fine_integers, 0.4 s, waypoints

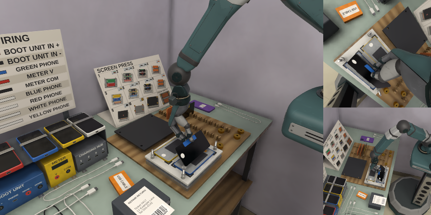R 385 268 116, -66 -17 -73, 72 11 -68, 0, tips 15 39 124, 24 52 125, 6 52 125. Base. Camera -30 735 563, 69 -56 -46, -63 -78 1
38461,26752,11638,-16528,-19759,8308,0,1545,3914,12390,2392,5217,12533,572,5240,12495,0,0,0

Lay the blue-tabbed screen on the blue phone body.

37071,26488,9965,-16640,-19794,8034,0,1639,4774,12098,2197,4668,12317,549,4840,12265,1,0,0
